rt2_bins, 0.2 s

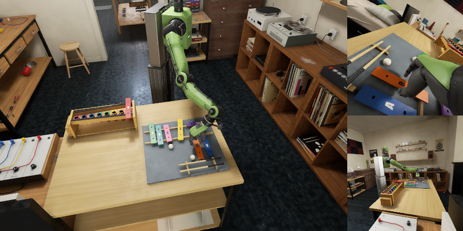R 389 -649 41, 4 -7 -100, -85 -52 0, 23, tips 15 21 124, 15 73 126, 6 43 74, -10 40 66. Base. Camera 577 -1418 981, -29 68 -68, 93 36 -3

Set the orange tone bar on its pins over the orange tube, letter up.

0 128 128 120 128 127 128 194 128 128 128 128 128 128 128 128 128 128 128 128 128 128 128
